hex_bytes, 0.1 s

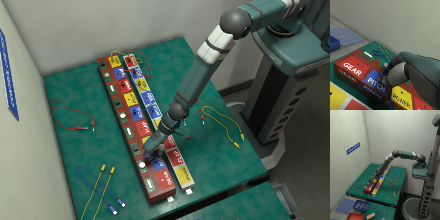R -41 1135 519, 2 96 -26, -91 -9 -40, 0, tips 16 36 124, 16 57 125, 7 45 63. Base. Camera 1226, 0 83 55, 100 0 0

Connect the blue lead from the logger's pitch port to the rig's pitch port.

7F280C801800800800FFF800800800800800800800800800800800800
